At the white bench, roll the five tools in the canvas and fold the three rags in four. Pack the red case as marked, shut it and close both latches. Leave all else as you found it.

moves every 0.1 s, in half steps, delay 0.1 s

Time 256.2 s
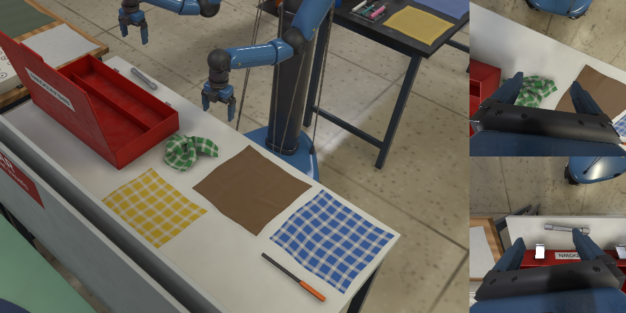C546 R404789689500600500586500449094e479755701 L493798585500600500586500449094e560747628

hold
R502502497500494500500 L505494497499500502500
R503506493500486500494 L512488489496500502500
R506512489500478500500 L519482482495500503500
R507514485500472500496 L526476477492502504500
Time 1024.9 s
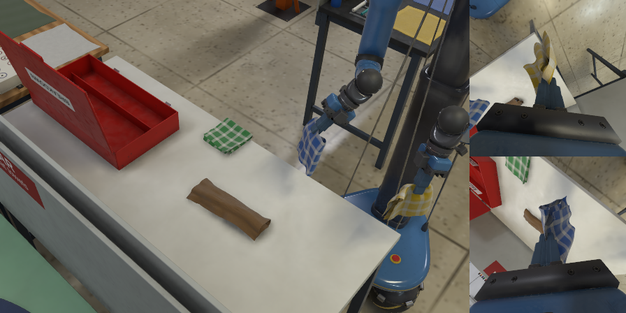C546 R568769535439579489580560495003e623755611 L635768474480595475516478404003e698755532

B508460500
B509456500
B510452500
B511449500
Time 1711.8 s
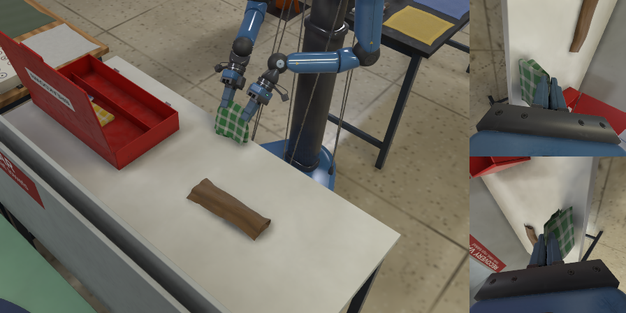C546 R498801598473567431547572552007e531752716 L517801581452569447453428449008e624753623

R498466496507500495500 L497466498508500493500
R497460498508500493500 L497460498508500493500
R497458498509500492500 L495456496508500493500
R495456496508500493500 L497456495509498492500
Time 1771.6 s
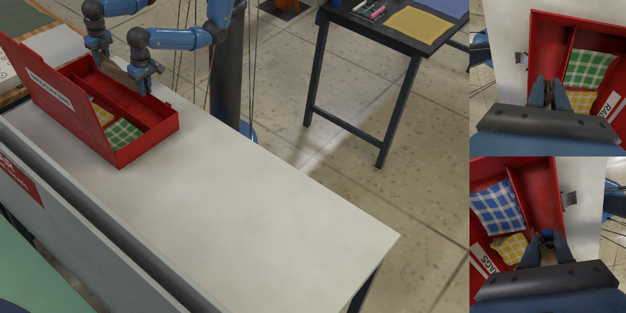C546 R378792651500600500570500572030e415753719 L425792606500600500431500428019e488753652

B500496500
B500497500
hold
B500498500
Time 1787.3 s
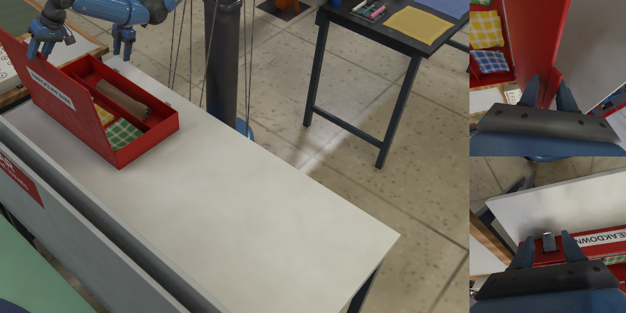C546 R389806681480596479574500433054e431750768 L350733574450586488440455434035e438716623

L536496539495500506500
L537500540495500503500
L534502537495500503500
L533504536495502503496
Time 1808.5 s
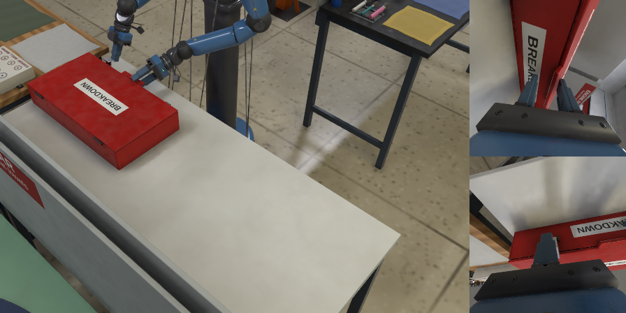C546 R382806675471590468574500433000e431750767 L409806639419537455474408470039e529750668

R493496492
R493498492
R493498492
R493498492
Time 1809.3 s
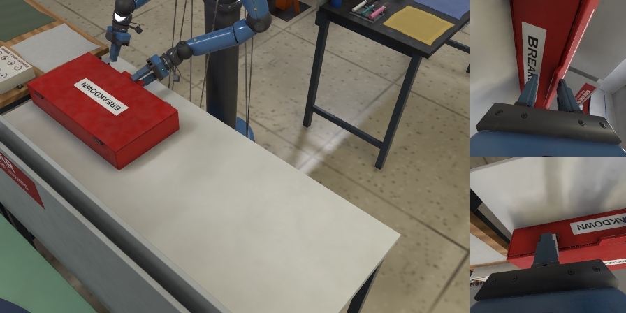C546 R381805674472591469574500433000e431751765 L409806639419537455474408470040e529750668

R485494483
R485494483
hold
hold
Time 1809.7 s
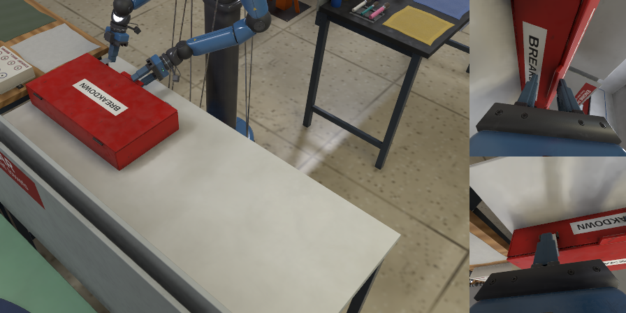C546 R380805673472591469574500433000e430752763 L409806639419537455474408470040e529750668

hold
R498492493
R501490498
R504486501495500503500
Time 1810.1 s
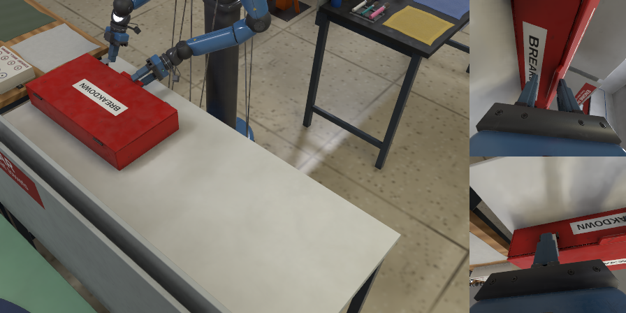C546 R380805673472591469574500433000e430752763 L409806639419537456474408470039e529750668

R505482504
R502478501498500503500
R498476496
R495478493
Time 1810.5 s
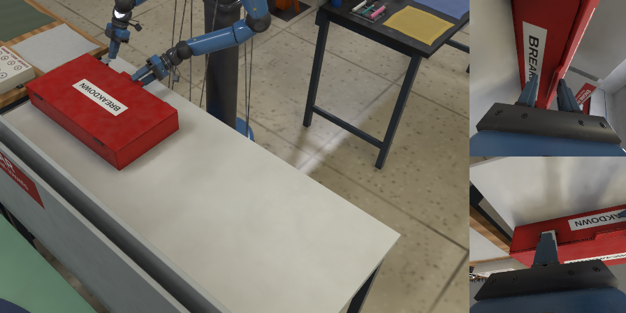C546 R381801673470590467574500433000e431751765 L409806639419537456474408470039e529750668

R493480492
R489486488
R484492482
R482496481
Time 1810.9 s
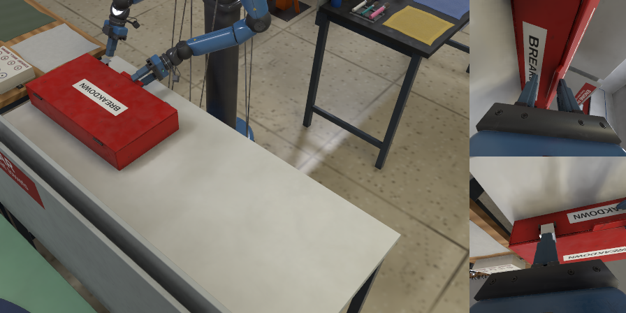C546 R379797671470589467574500433000e430752763 L409806639419537456474408470039e529750668

R482496481
R482498481
R484502482
R485504483
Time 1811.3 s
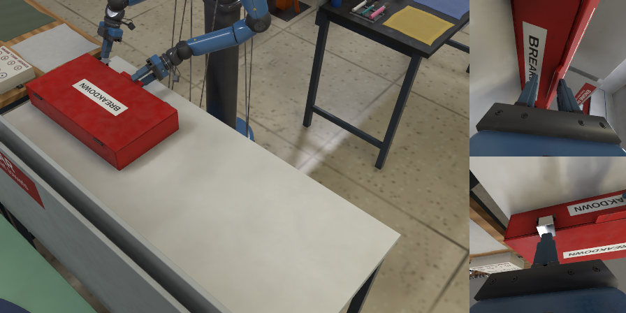C546 R375797667470590467574500433000e428753758 L409806639419537456474408470039e529750668

R487504484
R488502486
R490502490
hold
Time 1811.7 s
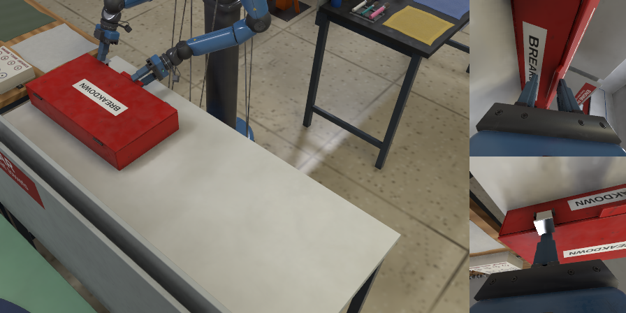C546 R372798664470590467574500433000e427754754 L409806639419537456474408470039e529750668

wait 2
R501502498
R501504498
R500506500
R502508501501500498500
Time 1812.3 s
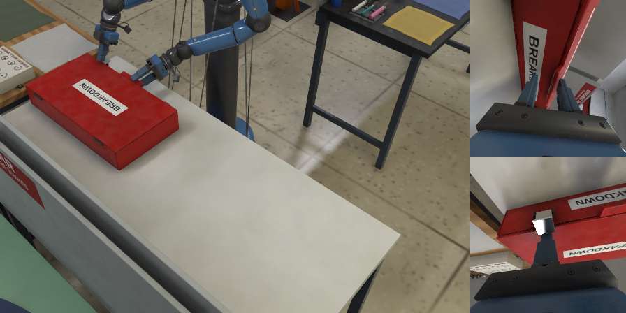C546 R372798663470589467574500433000e426754753 L409806639419537456474408470039e529750668

R502508501
R500508500
R500512497
R498514496
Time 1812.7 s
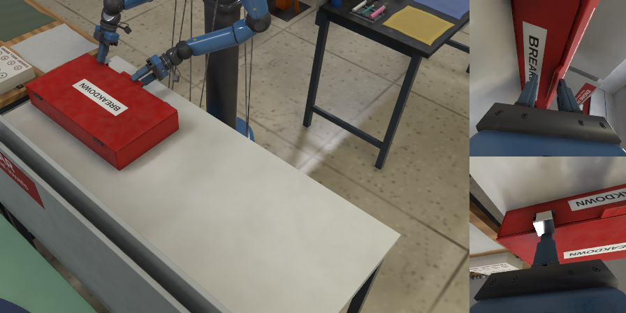C546 R372799664470590467574500433000e426754753 L409806639419537456474408470039e529750668

R498516496
R498518496
R497522495
R495524493
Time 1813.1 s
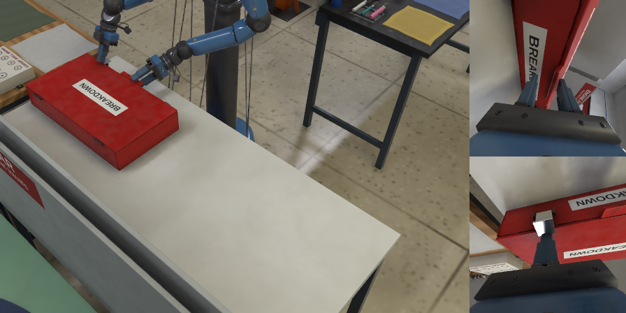C546 R372799663470590467574500432000e426754753 L409806639419537456474408470039e529750668

R495526493
R495528493
R493532492
R492534491
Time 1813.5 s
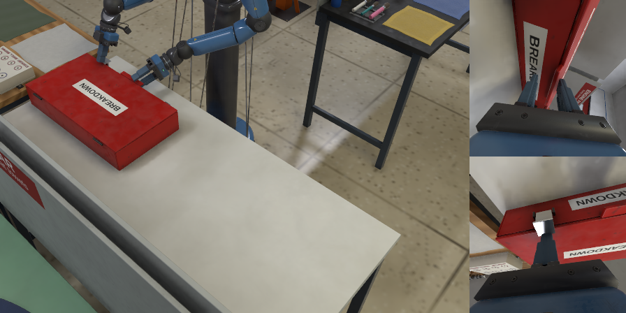C546 R372799663470589467574500432000e426754752 L409806640419537456474408470039e529750668

R493534492
hold
R495504496500500500500 L495502496500500500500
hold
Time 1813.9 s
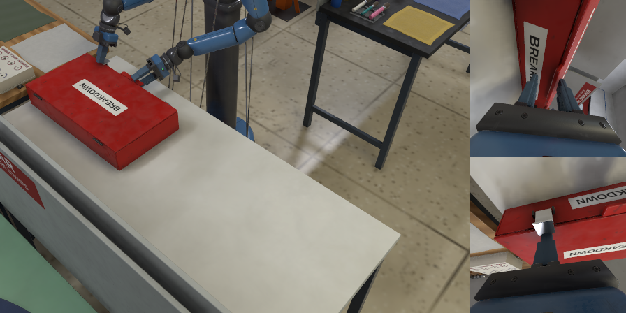C546 R371799662469589467574500432000e425754751 L409806640419537456474408470039e529750668

hold
hold
hold
L498504499501500498500
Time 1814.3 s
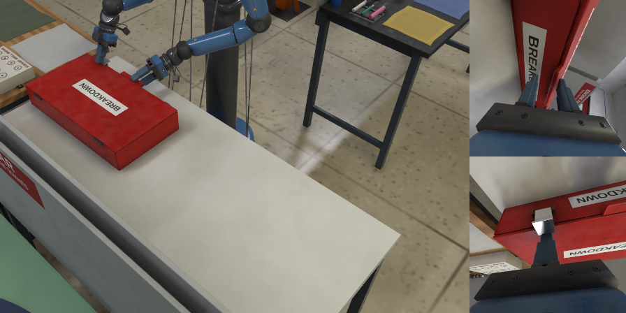C546 R371799662469589467574500433000e426755752 L409806639418537455474408471038e529750668

R498502499 L501502498501500498503
R500498500501500498500 L509492502504500495500
R502494501 L521484509505500494504
R505488504501500498500 L533476519505500494500
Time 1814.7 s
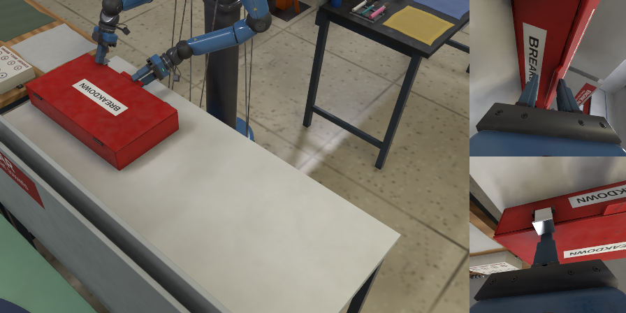C546 R370799662470590467574500433000e425755751 L410806639419539456473409470038e530750668

R508484506 L544474525504498495503
R507482508501500498500 L542476521507496498500
R507484508501500498510 L537482512511492499500
R505488509501500498508 L527490501516484500500
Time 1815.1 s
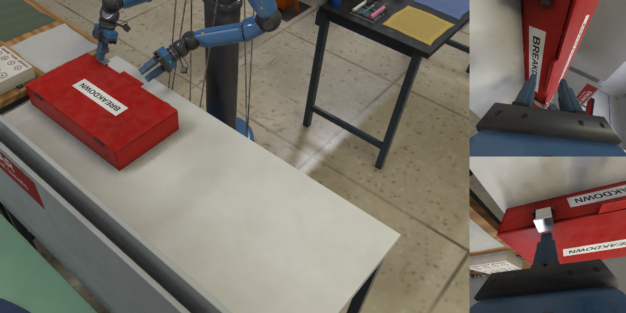C546 R372796663471590468574500433000e426754752 L418800644421544457470411465045e539746664

R507492513501500498511 L518498494520478501500
R506494515 L517500491520476501500
R508494516501500498506 L517498491520476501503
R509492515 L519498492522476502500
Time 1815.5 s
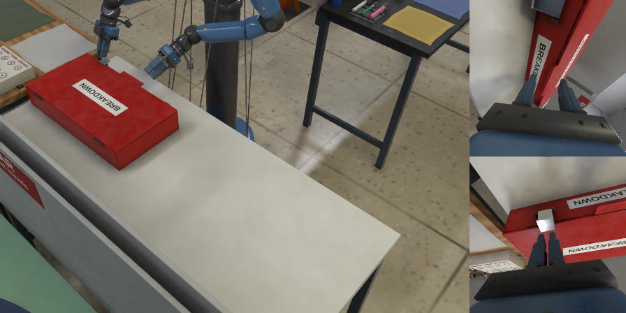C546 R373794666472591469574500433010e427754754 L424799643428550452476417449045e541745661

R509492515501500498513 L520500491522476502500
R509492515 L519500489521476499500
R509492515501500498506 L517500491521476499504
R509494515 L516498492520474501500
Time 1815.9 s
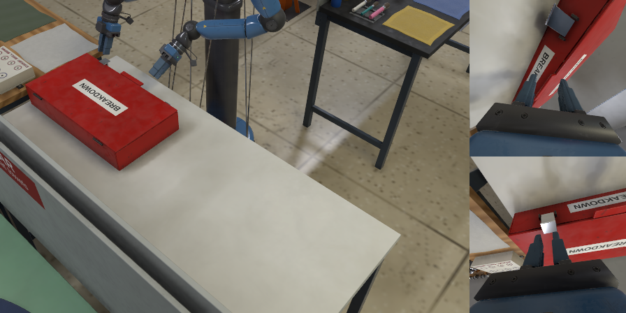C546 R375792669473591469574500433021e428754756 L428799641437558448488427433045e542744661

R509494515501500498505 L519498492520474501500
R509492515 L519498492522476502500
R509492515503500500505 L519500492522476502500
R509492515 L519500492520476501500
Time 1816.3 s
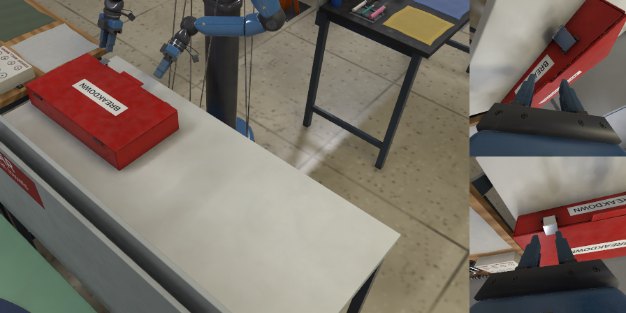C546 R377790672474592470574499433032e430753759 L432799639447566447503439421049e542744663

R509494515501500498504 L516500492520476501500
R508496516 L516504490522476502500
R508496516501500498503 L516508487521476499503
R508496516502500497500 L514508486521476499500
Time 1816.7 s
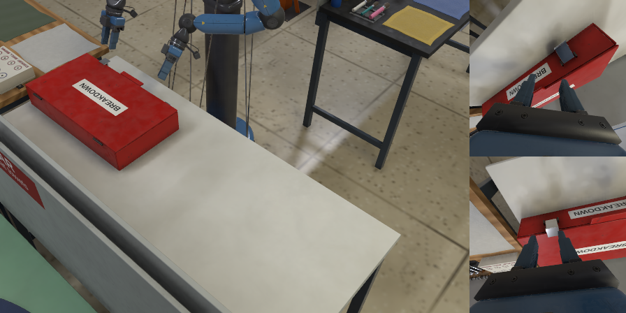C546 R379789676474592471574500433041e431752762 L436799637456574450519453414049e541745667

R506498518502500497503 L513508487522476502500
R506498518504500498500 L513510487520476501500
R508498516504500498503 L514510486520476501500
R509498517502500497500 L516510487522476502500
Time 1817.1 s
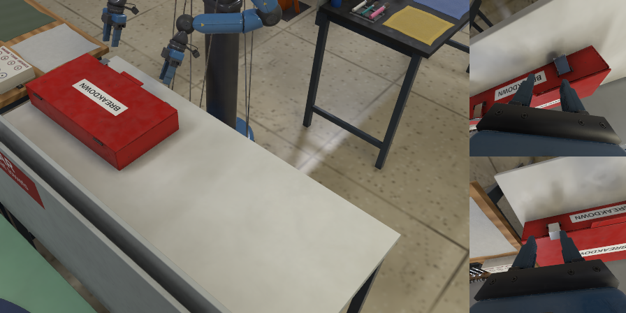C546 R381788680476593473574500433047e432751764 L439801634465582455536467412052e539746673

R508498519502500497503 L514508488520476501500
R506498518 L513508487520476501500
R506498518502500497503 L513508487523474500500
R506498518504500498500 L514508488521476499500
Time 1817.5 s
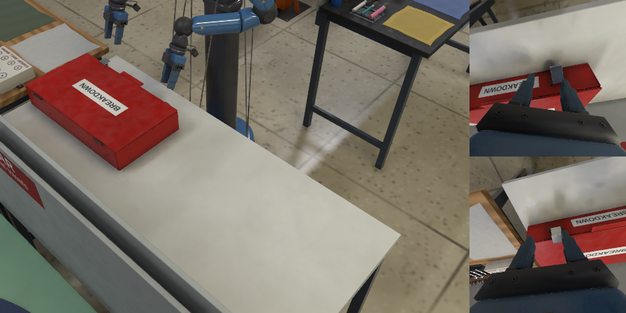C546 R382788684478594475574500433053e434750766 L442803631471588463552482417052e534747679

R508498516504500498500 L512508489520476501500
R508500516502500497500 L512508489519478502500
R506500515502500497504 L513508490517480501500
R506498512 L509506492514484498500
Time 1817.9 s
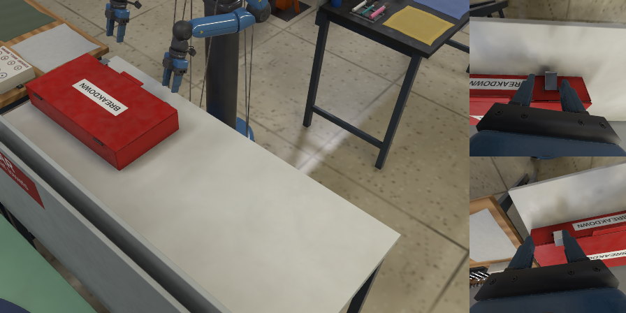C546 R384787688480595477574500433056e436750768 L445805629477593473567495426052e529749684

R504498508 L505502494511488499500
R501500506
R500500503
L500500500
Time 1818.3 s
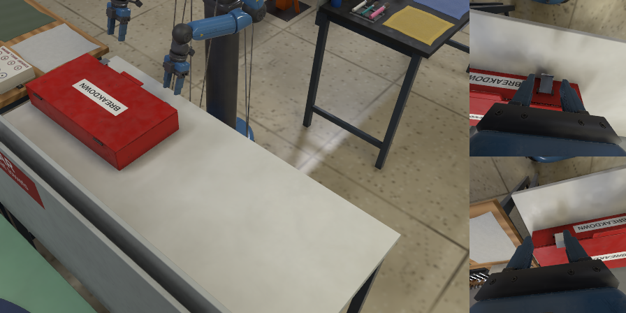C546 R385787690480596478574500433060e437749769 L447806628479596479573501432052e525750685

hold
L500502500499498502500
L498510496498498503500
L495518493495498503500
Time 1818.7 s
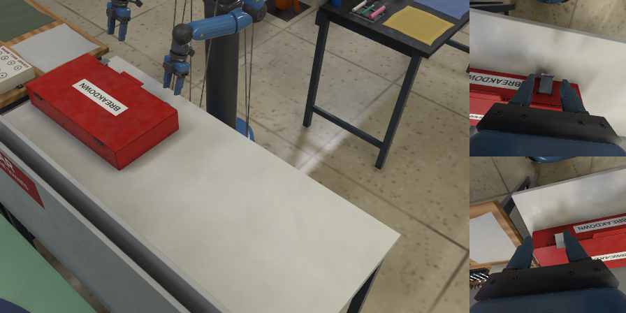C546 R385787690480596478574500433060e437749769 L446806627479595478574501433052e525750685

L492526491493498505500
L492530488492496507500
L490532487489496507500
L490532487489498507497
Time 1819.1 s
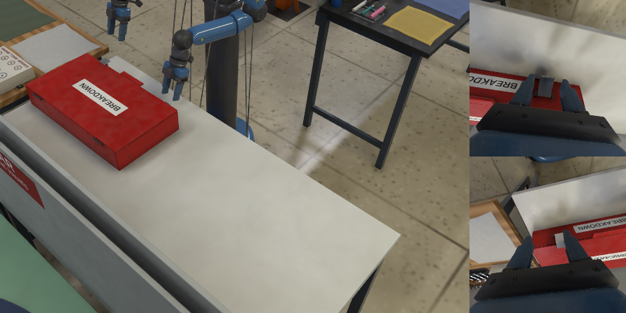C546 R385787690480596478574500433060e437749769 L445812625475593472576501434052e526749685

L490532487493498505500
L489530488
L489528488498500503500
L489526488
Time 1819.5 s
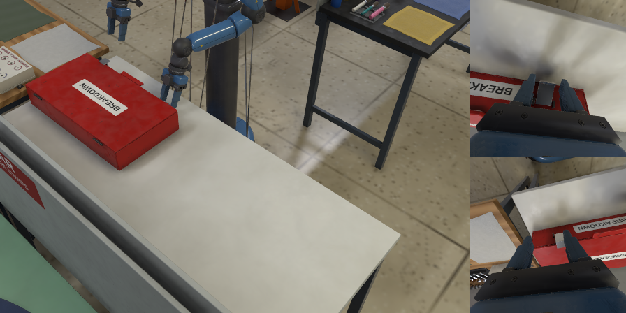C546 R385787690480596478574500433060e437749769 L442819622473591468576500435049e524750683

L492520491499500502500
L495514493
L498508496
hold
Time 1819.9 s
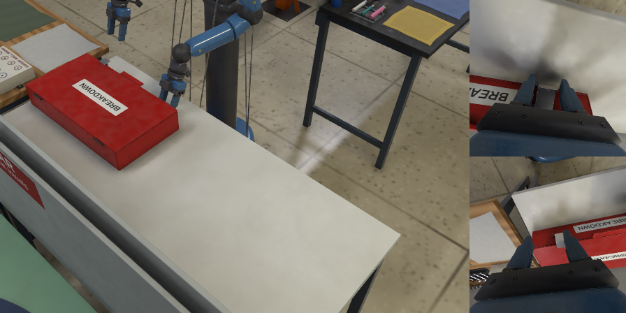C546 R385787690480596478574500433060e437749769 L441824620472590467576500435049e522751682

hold
L500500500497500500495
hold
L500500503500500500500
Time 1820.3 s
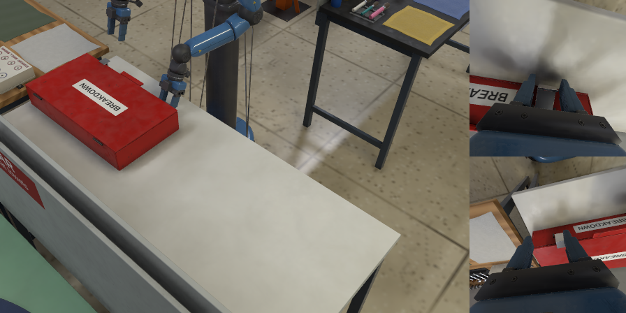C546 R385787690480596478574500433060e437749769 L440824620472590466576500435049e522751682

hold
L500498500500500500495
hold
L500500500500500500495
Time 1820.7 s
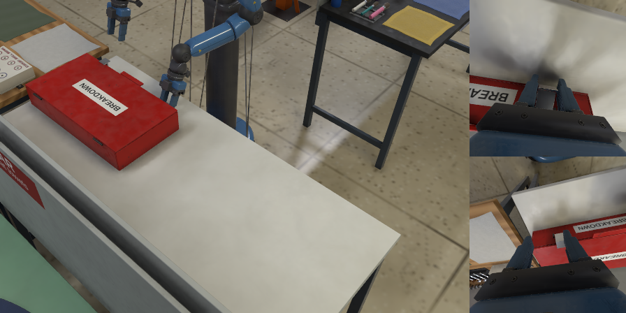C546 R385787690480596478574500433060e437749769 L441824620472590466576500435038e522751682

hold
L500500500502500501495
hold
hold
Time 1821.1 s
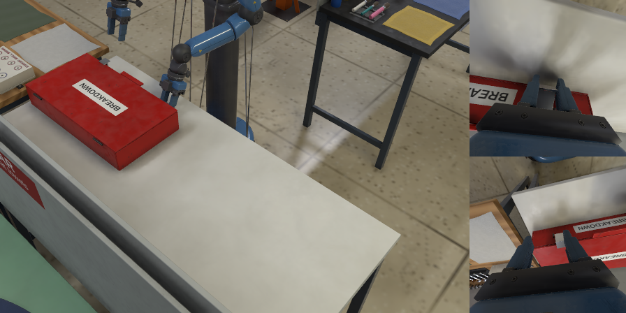C546 R385787690480596478574500433060e437749769 L441824620471590467576500435034e522751682

hold
L502496501
L503492505501500498500
L505488507
L505484509
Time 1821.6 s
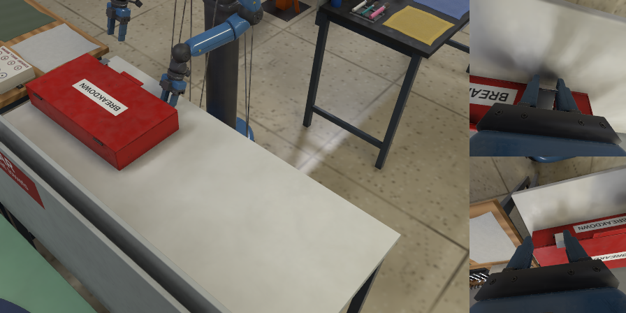C546 R384787689480596478574500433060e437749769 L441823621472591468576500435034e522751682

L507480511497500500500
L507480508
L505480507
L503480505
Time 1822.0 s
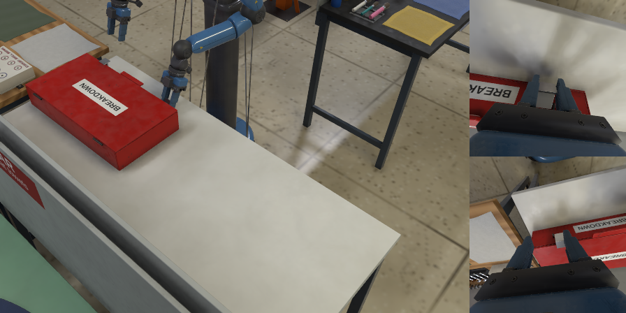C546 R385787690480596478574500433060e437749769 L442820622472590468576500435034e524750683

L502478504
L502478504
L502478501
L500478500
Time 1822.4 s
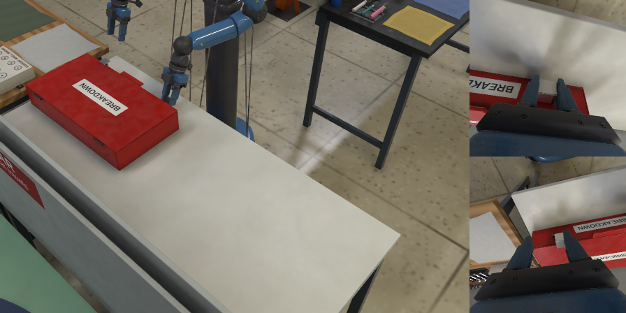C546 R385787689480596478574500433060e437749769 L443817623472591468576500435034e526750684

L500478500
L498478499
L497478498
L497480498499500502500
